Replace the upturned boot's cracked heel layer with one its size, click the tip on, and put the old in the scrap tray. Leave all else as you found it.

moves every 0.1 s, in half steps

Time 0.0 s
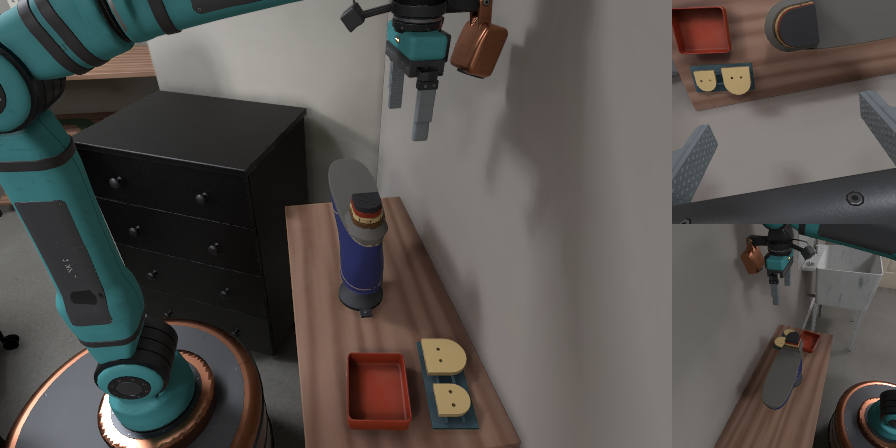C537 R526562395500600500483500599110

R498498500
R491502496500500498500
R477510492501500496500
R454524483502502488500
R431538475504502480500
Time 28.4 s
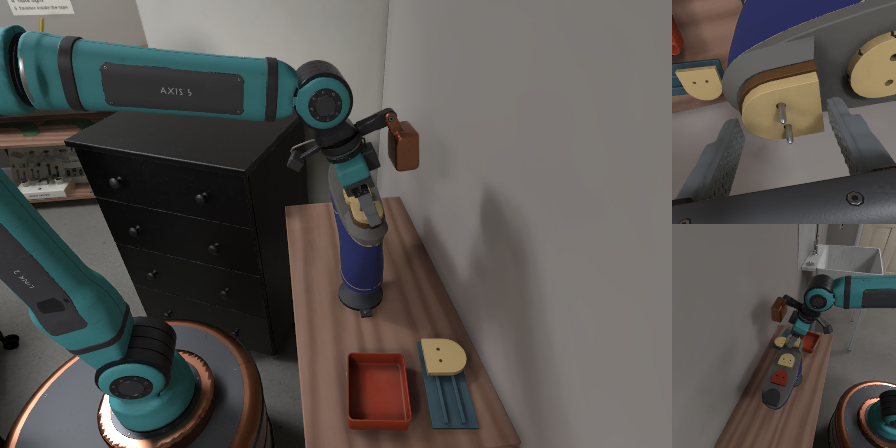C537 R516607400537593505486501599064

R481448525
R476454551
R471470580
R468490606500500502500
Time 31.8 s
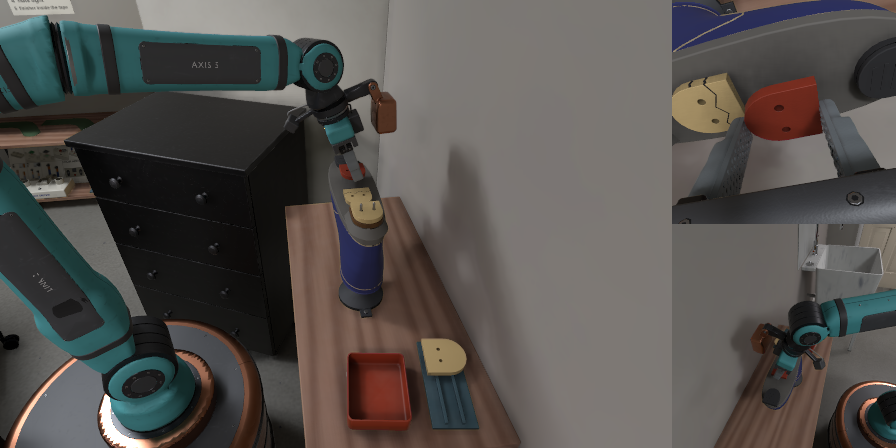C537 R511606434534594505486500599052

R516450393
R519458377
R519462373
R517472377
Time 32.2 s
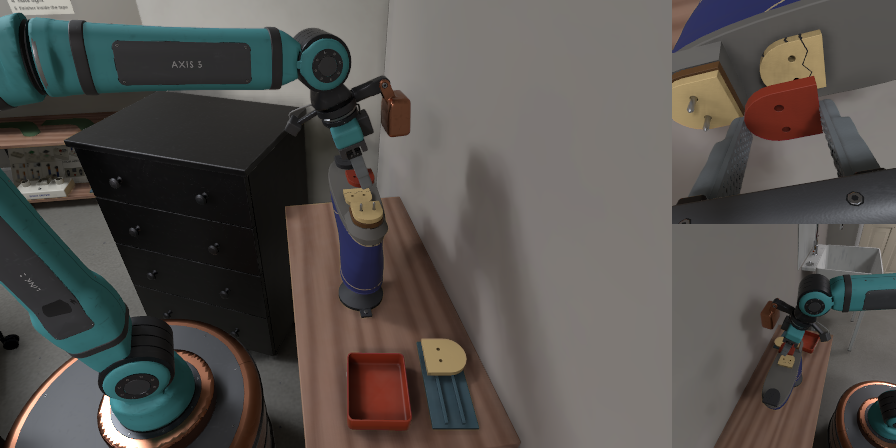C537 R514599414534594505486499599052

R515482387
R512498415
R508510445
R503512474
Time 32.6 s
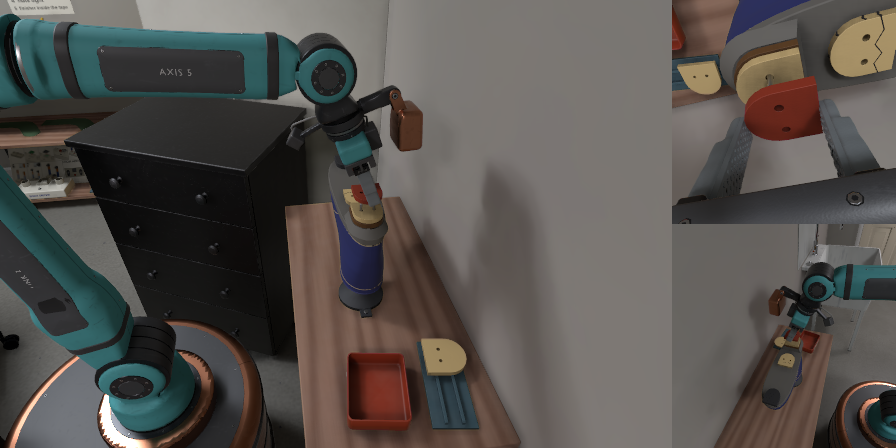C537 R516599401534594505486500599052

hold
hold
hold
R498502500
R498506498
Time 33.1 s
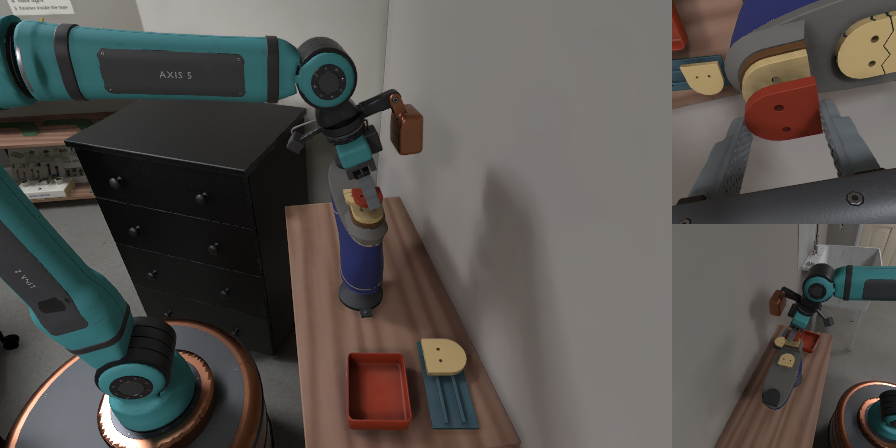C537 R516600400534594505486500599052

R498514498
R498520500
R498524500
R498524500
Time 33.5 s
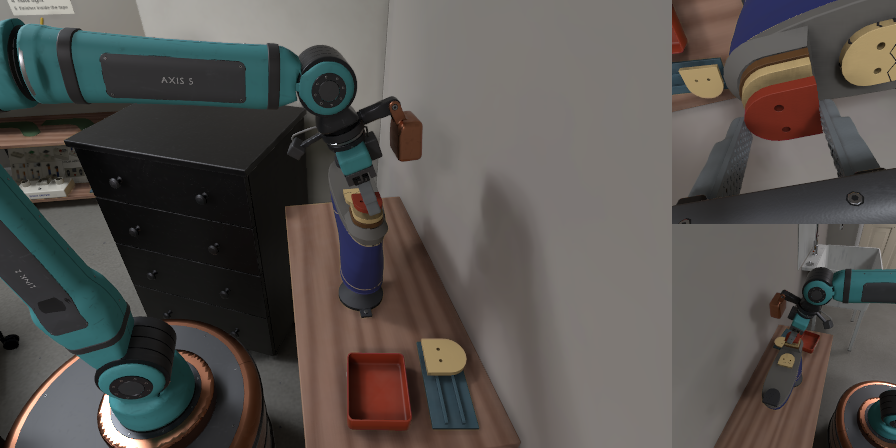C537 R516603400534594505486500599052

R498516500
hold
hold
hold
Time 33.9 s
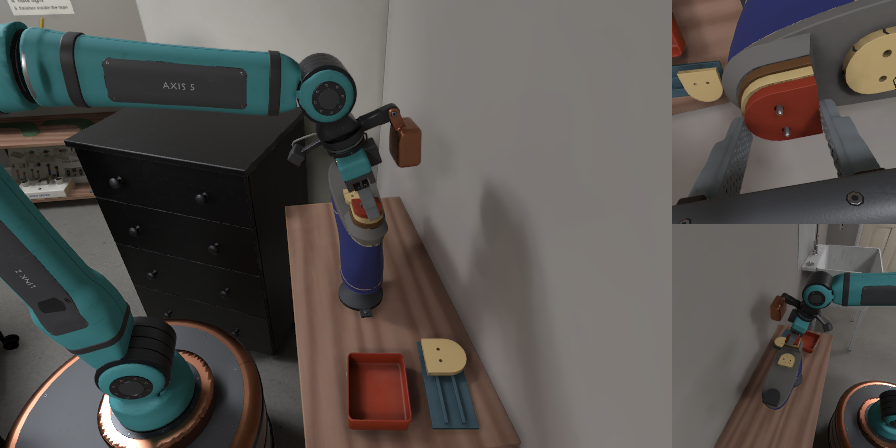C537 R516606400534594505486500599052

R498500500500500500510
R498500500500500500509
hold
hold
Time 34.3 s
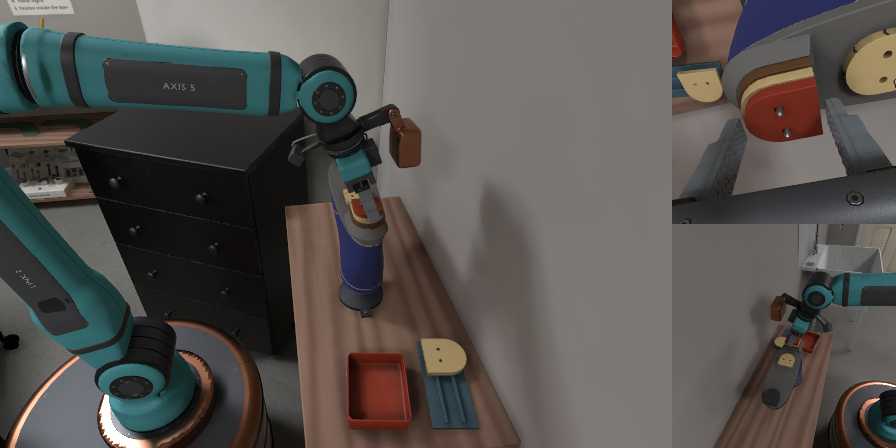C537 R516606400534594505486500599061

R496488499
R494474501
R489462516
R482460543
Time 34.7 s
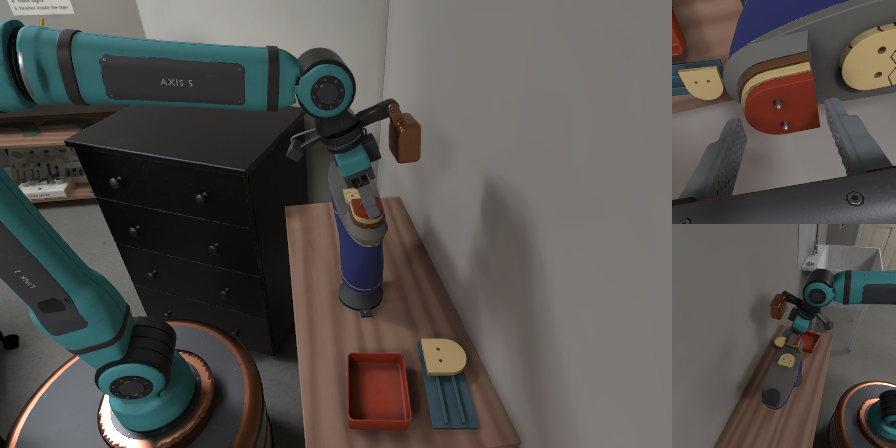C537 R515603400534594505486500599061

R476466577
R472480609
R470494627
R471506635
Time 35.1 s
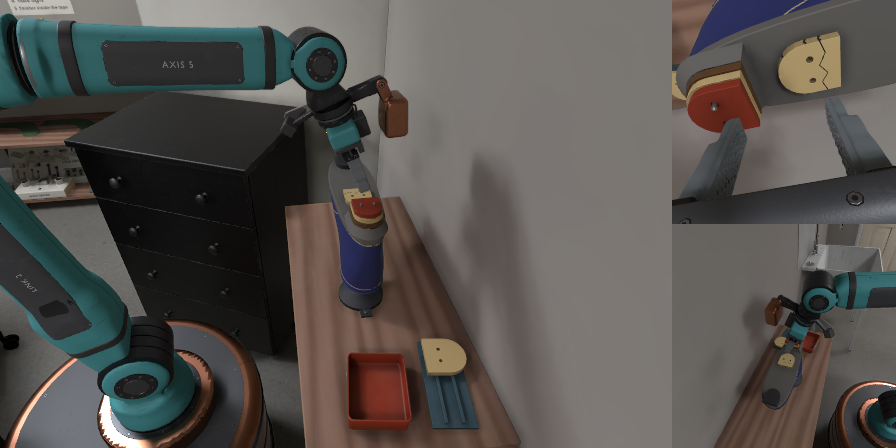C537 R511599416535594504486501599061

R471514637502500498500
R473520637
R473526635
R474528629502498498500
